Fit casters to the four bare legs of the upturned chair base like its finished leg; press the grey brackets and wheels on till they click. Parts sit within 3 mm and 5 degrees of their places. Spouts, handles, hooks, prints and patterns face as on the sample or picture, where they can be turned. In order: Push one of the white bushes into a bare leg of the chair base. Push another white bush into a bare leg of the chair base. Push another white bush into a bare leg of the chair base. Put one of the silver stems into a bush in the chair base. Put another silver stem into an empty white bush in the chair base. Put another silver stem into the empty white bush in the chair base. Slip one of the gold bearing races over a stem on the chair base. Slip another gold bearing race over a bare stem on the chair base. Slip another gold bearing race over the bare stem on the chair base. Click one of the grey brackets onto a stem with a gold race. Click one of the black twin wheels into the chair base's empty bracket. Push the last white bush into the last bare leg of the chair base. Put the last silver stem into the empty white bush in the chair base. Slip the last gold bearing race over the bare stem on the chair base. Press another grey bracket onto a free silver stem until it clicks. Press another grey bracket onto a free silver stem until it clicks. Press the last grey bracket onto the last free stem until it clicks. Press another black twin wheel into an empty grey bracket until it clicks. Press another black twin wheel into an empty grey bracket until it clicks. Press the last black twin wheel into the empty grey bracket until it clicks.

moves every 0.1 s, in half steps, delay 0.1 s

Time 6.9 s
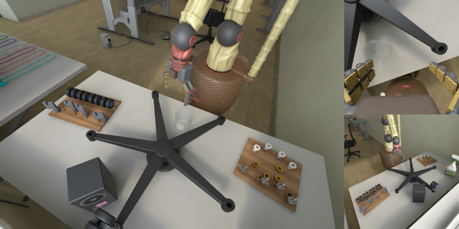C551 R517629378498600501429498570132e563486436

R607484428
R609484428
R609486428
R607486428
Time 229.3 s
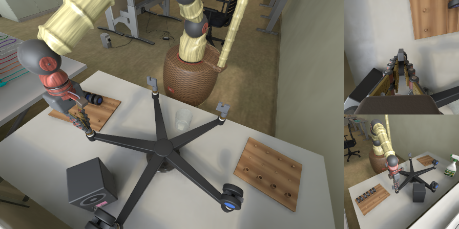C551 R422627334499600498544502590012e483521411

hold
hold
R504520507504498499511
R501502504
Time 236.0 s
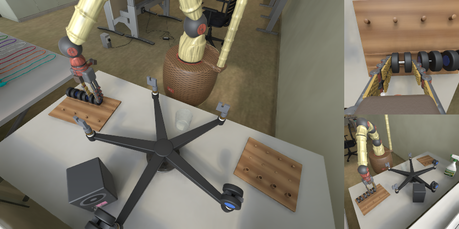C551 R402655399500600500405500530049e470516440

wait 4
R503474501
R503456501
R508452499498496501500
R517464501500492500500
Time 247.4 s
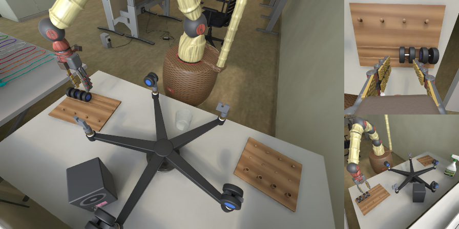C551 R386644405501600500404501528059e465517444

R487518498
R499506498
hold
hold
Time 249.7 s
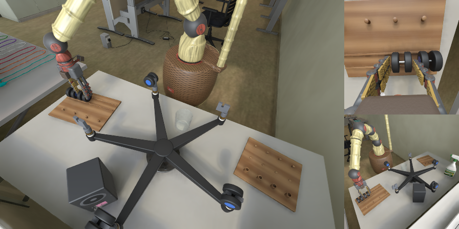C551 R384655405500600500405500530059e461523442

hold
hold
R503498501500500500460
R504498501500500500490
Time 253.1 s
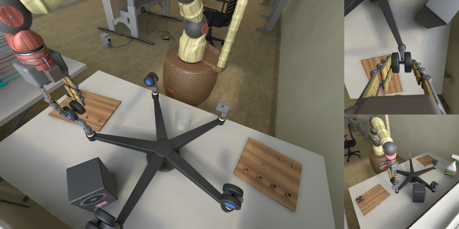C551 R420603334500600500456500410049e485514415

R502516499
R501506504500500500500
R501500504
hold
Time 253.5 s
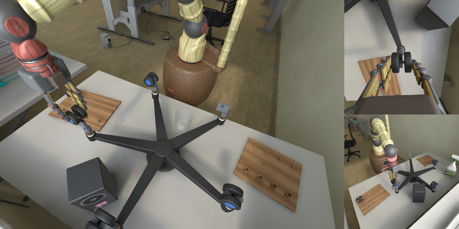C551 R420605333500600500457500410049e485515415

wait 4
R498494507
hold
R498496507
hold
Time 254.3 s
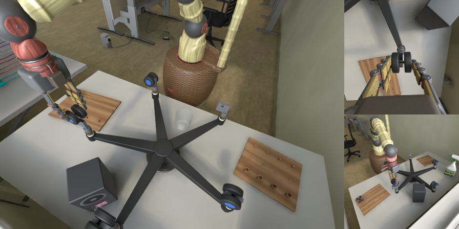C551 R420605334500600500457500410049e485515415

hold
hold
R496504508
R491512511500502500500
R490522514
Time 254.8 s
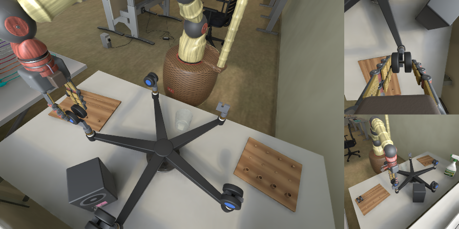C551 R419606335500600500457500410049e484515415

R493522511
R498520507
R499516504
R501514504
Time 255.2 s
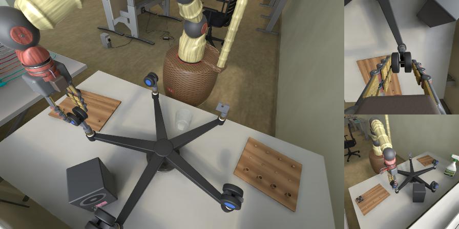C551 R418611336500600500456500410049e483516415

R501514504
R499512503
R499514503
R501514504498500501500
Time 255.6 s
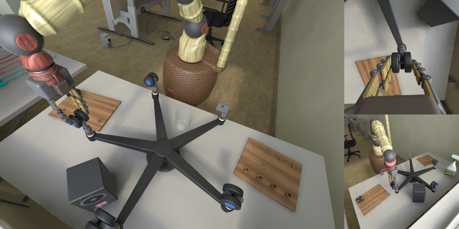C551 R418615336500600500456500410049e483518414

R502514506
R502512506
R502514506
R504520507
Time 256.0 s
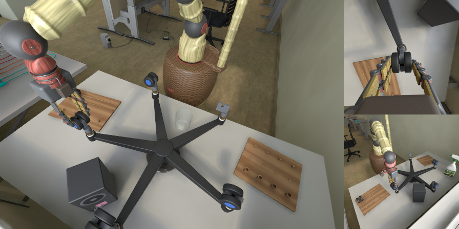C551 R418617336499600499456499410049e483518414

R505526509
R505530509
R505534509
hold
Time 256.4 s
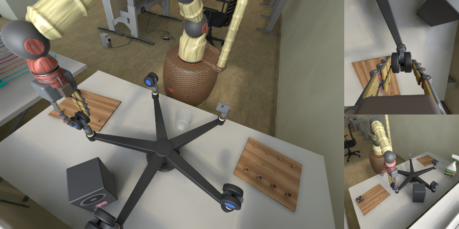C551 R418617336499600498456498410050e483518414

R506530511
hold
hold
R502512506503500497510
R501500502
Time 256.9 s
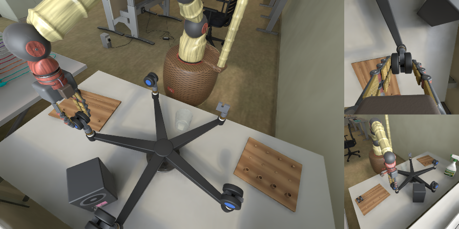C551 R418618336499600499456498410049e483518414

R501496502
hold
hold
hold
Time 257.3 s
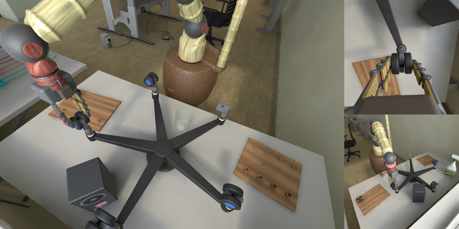C551 R418619336500600500456500410057e483518414

hold
hold
hold
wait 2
R499482504
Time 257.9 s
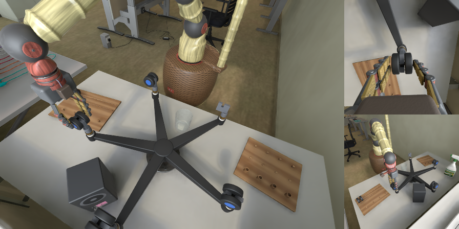C551 R418618336500600500456500410060e482518414

R499464504
R499446503
R501444504
R498456507500502500500
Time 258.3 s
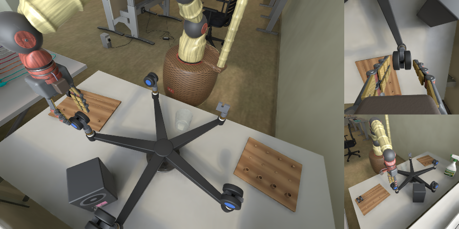C551 R418610336500600500456500410060e484516415

R496472512500506500500
R484482527500514500500
R471486546500522500500
R454494570500534500500
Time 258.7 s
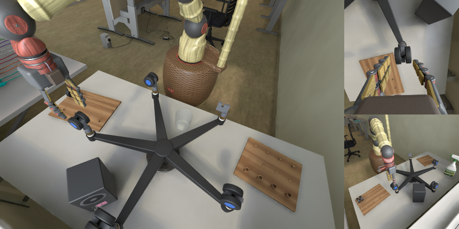C551 R414606342500600500446500416060e483513418

R445504586500544500500
R435516596500552500500
R435530600500554500500
R435540600500554500500
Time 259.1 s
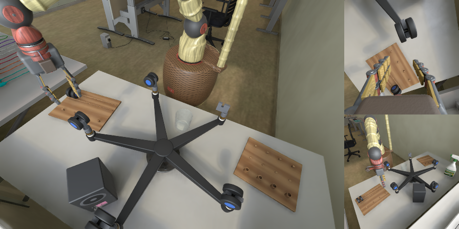C551 R402609358500600499422500437060e478512427

R436546598500552500500
R438550597501550502500
R438554597503550501500
R437554595503550501500
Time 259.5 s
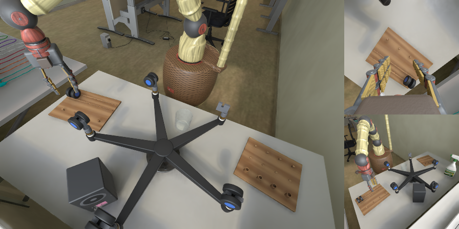C551 R389620378500600500405500469060e471514434

R438556593500550500500
R440558592500550500500
R440558592501548502500
R445558586501546502500
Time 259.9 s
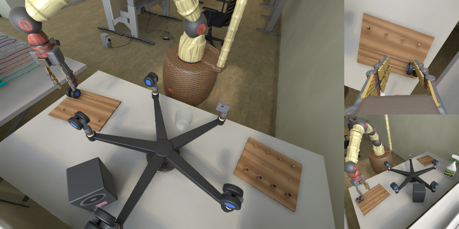C551 R374634399501600499400501508060e461520441

R450556576501542502500
R464552561501532502500
R474544542503524501500
R489530523
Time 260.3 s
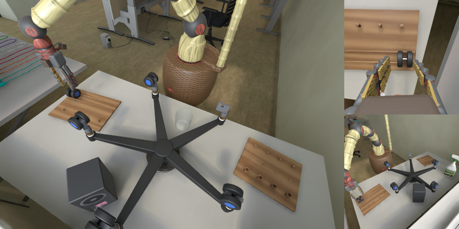C551 R367645410501600500404501530060e454526446

R497518509501506502500
hold
hold
hold
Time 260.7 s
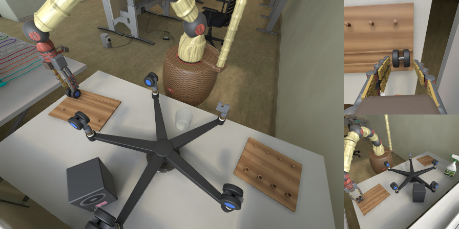C551 R366647411500600500405500531060e453528446

hold
hold
R505496496
hold
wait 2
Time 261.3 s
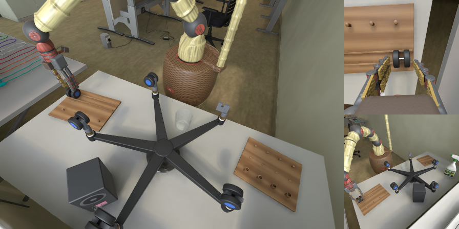C551 R367647410500600500405500531060e453528446

R503504501
R503512501
R504526501
R504532499
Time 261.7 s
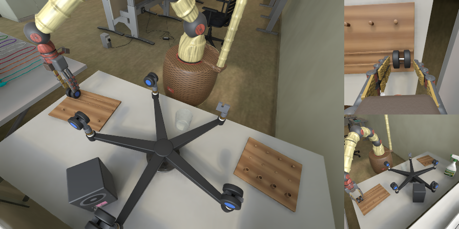C551 R367650410500600500405500531060e452529445

R504530501
R502516499
R503504501
hold
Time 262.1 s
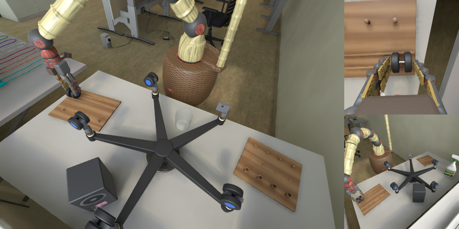C551 R367655410500600500405500531060e451532445

hold
R502496499500500500460
R502496499500500500460
R502496499500500500460
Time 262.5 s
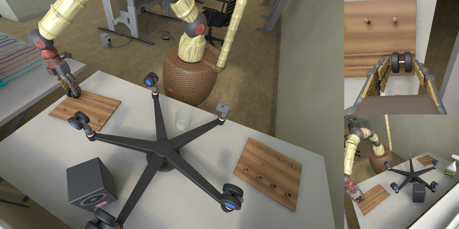C551 R367655410500600500405500531058e451532445

hold
R504496501500500500460
R504496501500500500460
R504496501500500500490
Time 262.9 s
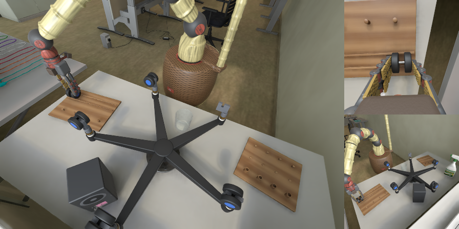C551 R367655410500600500405500531049e451532445

R503496501500500500490
R503496501500500500490
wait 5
R502474499
R504456499
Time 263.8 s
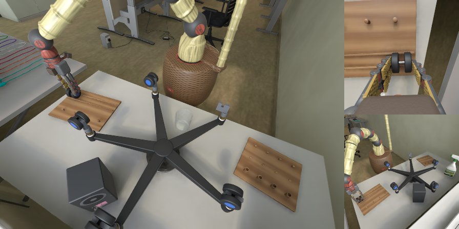C551 R367652410500600500405500531049e451531445

R509452497501498502500
R524470496500494500500
R545474489500490500500
R566468482500486500500
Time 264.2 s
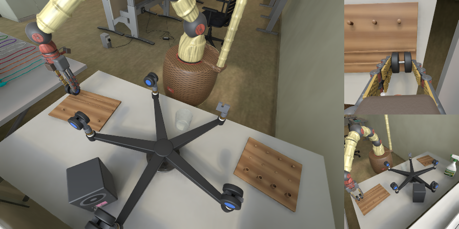C551 R371647409500600500404500527049e456525445

R594460477500482500500
R611456473500478500500
R621456472501476497500
R621458470501476497500
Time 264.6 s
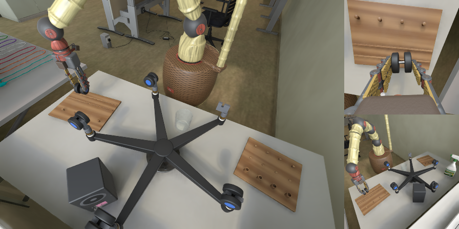C551 R391639404499600500401499513049e470512445

R621460470501476497500
R621460470499474498500
R625460471499474498500
R623460471499474498500
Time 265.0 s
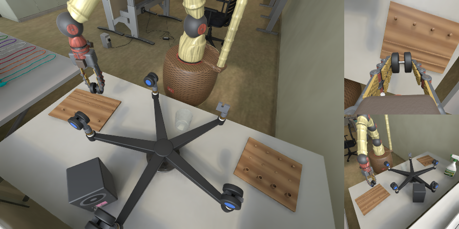C551 R416632398499600500400499495049e487501446

R623462469501474497500
R623464469501474496500
R623466469501474496500
R623466471499476498500
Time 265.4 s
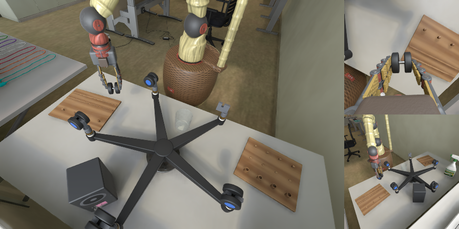C551 R441625391499600500403499477049e503493448

R623468471499474498500
R623466471499474498500
R623466469501474496500
R623466469499474496500
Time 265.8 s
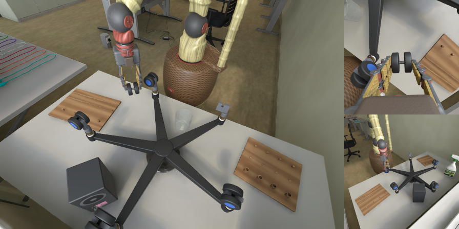C551 R469618384499600500409499458049e517488453

R623468469499474498500
R621468472499474498500
R623466471499474498500
R623466469499474496500
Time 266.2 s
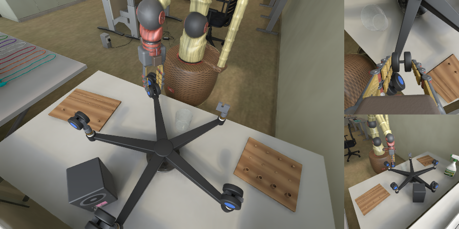C551 R494612378498600500418499442049e527485458

R623468469501474496500
R623472469501474496500
R623474469499474498500
R624472469499474498500
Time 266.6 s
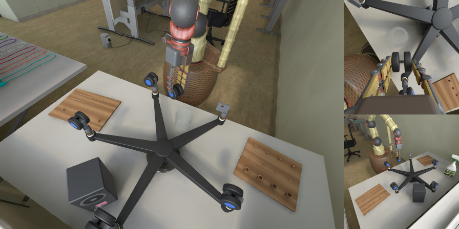C551 R516608372499600500428499430049e533484460

R625472471499474498500
R625474471501474496500
R624476469501474496500
R624476469499476496500
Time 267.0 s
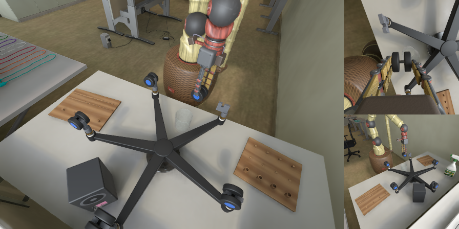C551 R541603366499600500442500418049e538483458

R615482472499478498500
R600492477499480498500
R574506481499484498500
R549512488499488496500
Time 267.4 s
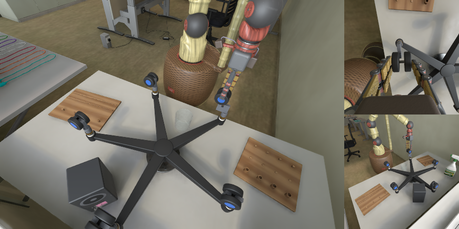C551 R562602361499600500454500411049e543485452

R525516494
R510512499499498498500
R503506501
hold
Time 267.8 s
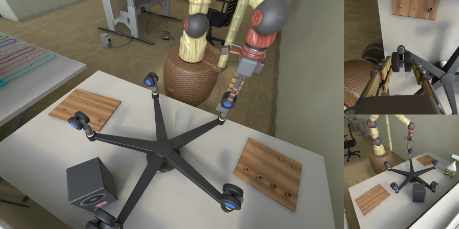C551 R565606360500600500457500410049e544486450

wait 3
R497496505
hold
R497498505
hold
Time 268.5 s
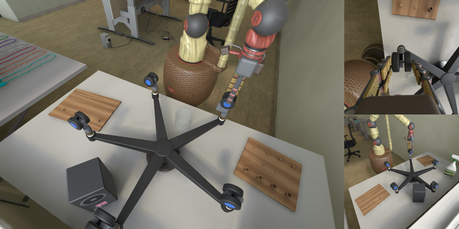C551 R565606360500600500457500410049e544485450

hold
hold
R494502506
R489508510
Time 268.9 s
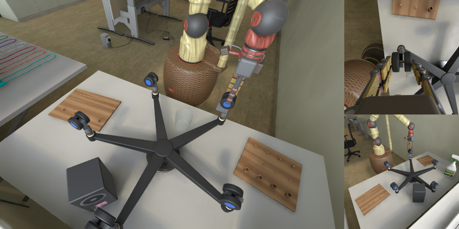C551 R564606361500600500457500410049e543486450

R487514513
R491516510
R496518508
R499516504
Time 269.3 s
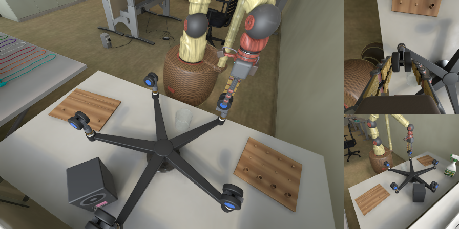C551 R562610362500600500457500410049e543486449

R501514502
R499514503
R499514503
R501514504
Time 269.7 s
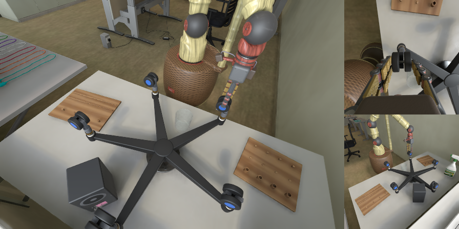C551 R562614362500600500457500410049e544487447

R501512504
R499514504
R500514506500500500500
R500514506
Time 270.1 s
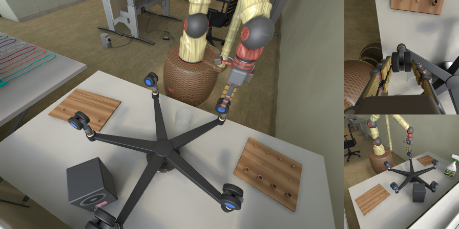C551 R562616362500600500457500410049e544487446

R501520508
R501522508
R501524508
hold
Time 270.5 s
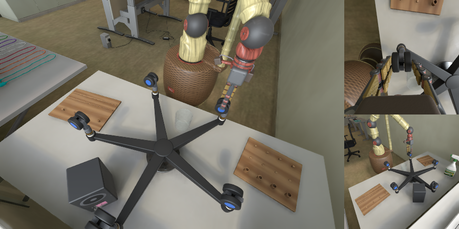C551 R562616362500600499457499410050e544488446

hold
hold
hold
R499508504502500499510
R499498503
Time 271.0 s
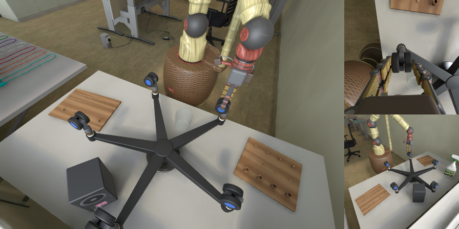C551 R562617362500600499457499410049e544488446

hold
R499496503
hold
hold
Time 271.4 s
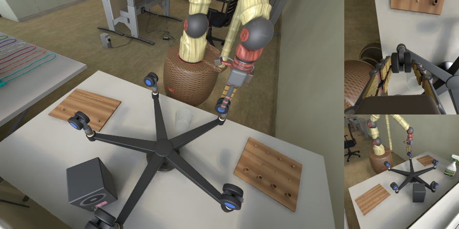C551 R562617362500600500457500410058e544488446

hold
hold
hold
R501486502
R500470500
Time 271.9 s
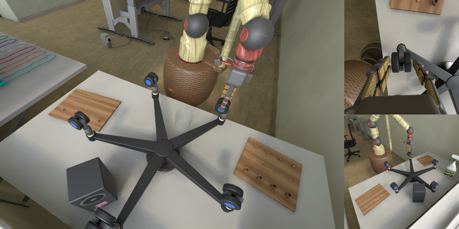C551 R562617362500600500457500410060e544488446

R500444500
R499426503
R499416503
R499420503
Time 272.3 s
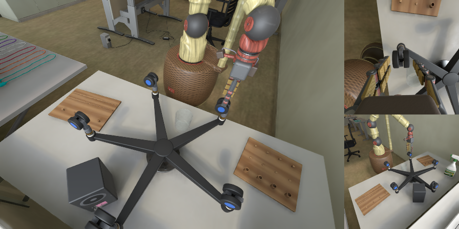C551 R562605362500600500457500410060e542485452

R501436502
R501458502
R501478502
hold
